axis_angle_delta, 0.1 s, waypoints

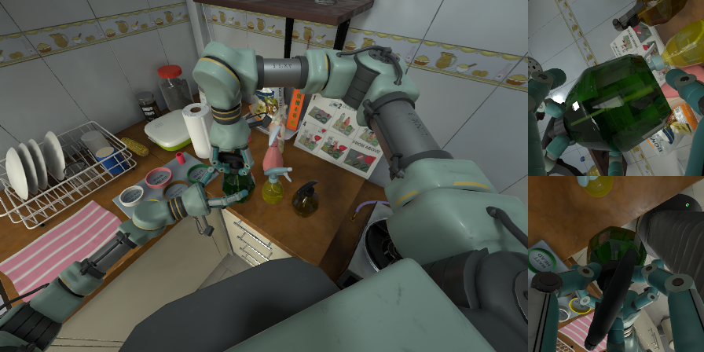R 469 -101 288, 0 0 -100, -87 48 -1, 31, tips 0 -27 147, 19 13 146, -18 10 145. L 469 -93 209, 9 -100 0, 0 0 -100, 120, tips 0 68 147, 59 -34 146, -59 -34 147. Base. Head -22 49. Camera 100 -30 672, 61 -25 -75, -38 -92 0

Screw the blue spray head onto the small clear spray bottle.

right position: 0.0 0.0 0.1; gripper: 1.6; thumb: 0.1 2.0 -0.9; index: -1.5 -1.7 -0.9; middle: 1.7 -1.3 -1.0
left position: -0.3 4.1 0.0; rotation: -0.54 0.35 -0.76 0.4; gripper: 12.1; thumb: 0.0 0.0 0.0; index: 0.0 0.0 0.0; middle: 0.0 0.0 0.1
base: 0.0 0.0 0.0
head: 0.3 0.0
